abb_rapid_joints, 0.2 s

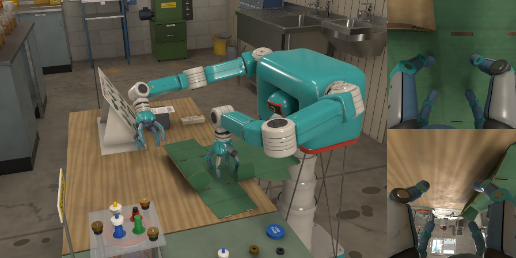R joints 77 29 -51 43 -74 78 61, 628 -102 93, -1 65 -76, -77 48 42, 92, tips 0 -52 123, 53 0 123, 0 53 123, -53 0 123. L joints 81 37 -78 107 -97 84 133, 405 83 27, 1 0 -100, 67 74 0, 76, tips 0 46 123, 43 0 123, 0 -43 123, -43 0 123. Torso joints 373. Base. Camera 899 1222 777, -29 -86 -43, -94 34 -3
T_ROB_R: MoveAbsJ [76.7,29.1,-50.6,42.6,-74.2,77.8,61.1], vmax, fine, tool0;
T_ROB_R: g_MoveTo 91.9;
T_ROB_R: Set_thumb [0.0,-52.5,123.3];
T_ROB_R: Set_index [52.7,0.0,123.2];
T_ROB_R: Set_middle [0.0,52.8,123.1];
T_ROB_R: Set_ring [-52.7,0.0,123.1];
T_ROB_L: MoveAbsJ [81.4,37.4,-77.7,106.6,-97.2,83.6,133.2], vmax, fine, tool0;
T_ROB_L: g_MoveTo 76.4;
T_ROB_L: Set_thumb [0.0,46.4,123.2];
T_ROB_L: Set_index [42.9,0.0,122.7];
T_ROB_L: Set_middle [0.0,-43.4,123.1];
T_ROB_L: Set_ring [-43.5,0.0,123.1];
Set_torso [372.7];
Set_base [0.0,0.0,0.0];

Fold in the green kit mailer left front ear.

T_ROB_R: MoveAbsJ [75.6,28.5,-50.9,42.2,-74.5,76.7,60.2], vmax, fine, tool0;
T_ROB_R: g_MoveTo 91.8;
T_ROB_R: Set_thumb [0.0,-52.4,123.2];
T_ROB_R: Set_index [53.1,0.0,123.2];
T_ROB_R: Set_middle [0.0,52.8,122.8];
T_ROB_R: Set_ring [-53.1,0.0,123.1];
T_ROB_L: MoveAbsJ [80.4,36.8,-79.3,106.1,-98.8,82.0,133.2], vmax, fine, tool0;
T_ROB_L: g_MoveTo 68.8;
T_ROB_L: Set_thumb [0.0,45.0,123.0];
T_ROB_L: Set_index [43.1,0.0,123.0];
T_ROB_L: Set_middle [0.0,-42.8,123.0];
T_ROB_L: Set_ring [-42.8,0.0,122.9];
Set_base [0.1,0.0,0.0];
